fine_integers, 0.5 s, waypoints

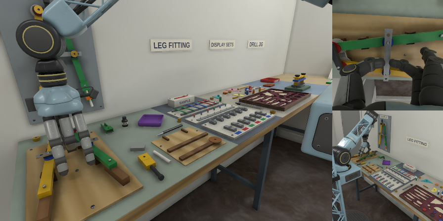R 643 454 53, 0 0 -100, -100 9 0, 9, tips 0 -18 158, 30 95 177, 0 13 160, -30 95 176. Camera 140 532 297, 71 -63 -33, -67 -74 -4
64318,45395,5330,-21206,23141,33,853,0,-1840,15784,3034,9477,17657,0,1343,15987,-3034,9481,17650

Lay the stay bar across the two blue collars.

64261,45417,4887,-21207,23132,28,0,0,-1737,15679,3034,9446,17672,0,1146,15885,-3034,9472,17657
